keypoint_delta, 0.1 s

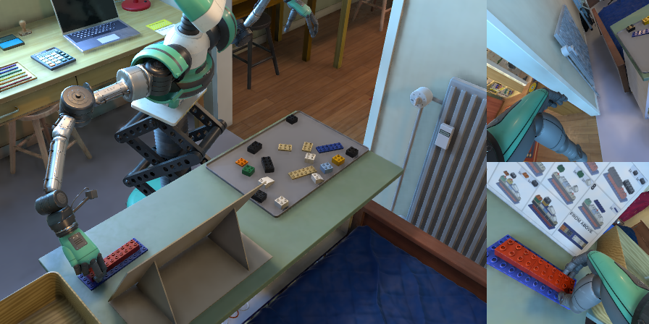R -390 1089 845, 1 100 0, 72 -1 -69, 30, tips 13 25 124, 23 69 125, 6 69 125, -10 43 56, -22 42 51. L 244 903 1933, 0 100 0, -92 0 38, 96, tips 15 12 123, 21 -106 124, 4 -106 125, -13 -107 122, -28 -104 102. Base. Camera 1115, 1 64 77, 100 -1 0

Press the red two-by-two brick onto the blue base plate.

R500494500497500503503500497t500498500i500503500m500503500r500499500l501499501 L500500500 B500500500
